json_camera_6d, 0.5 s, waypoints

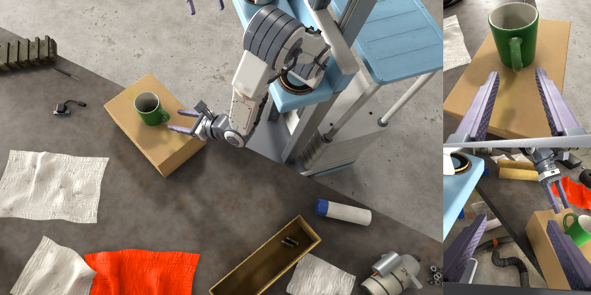R -43 -416 922, 26 96 10, -92 28 -28, 80. L -138 -85 960, -76 -18 62, 46 -83 33, 48. Camera 1066, 0 -37 -93
{"right": {"position": [-0.043, -0.416, 0.922], "rotation": [0.299, 0.020, -0.954, -0.918, 0.280, -0.281], "gripper": 0.080}, "left": {"position": [-0.138, -0.085, 0.960], "rotation": [-0.456, -0.536, -0.711, 0.460, -0.825, 0.327], "gripper": 0.048}}

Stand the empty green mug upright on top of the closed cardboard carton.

{"right": {"position": [-0.043, -0.416, 0.922], "rotation": [0.299, 0.021, -0.954, -0.918, 0.279, -0.282], "gripper": 0.080}, "left": {"position": [-0.092, -0.086, 0.894], "rotation": [-0.457, -0.536, -0.710, 0.462, -0.825, 0.326], "gripper": 0.048}}
